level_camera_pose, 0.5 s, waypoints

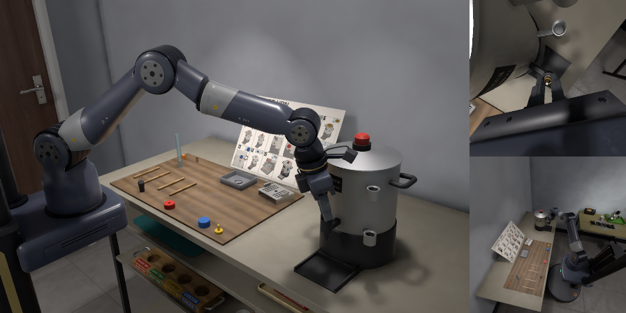R 185 509 868, 25 97 2, 7 0 -100, 15. Base. Camera 1460, -2 38 93, 100 6 0
R546627467525597502507500400015 B500500500

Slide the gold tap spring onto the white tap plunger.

R546627467525597502507500400030
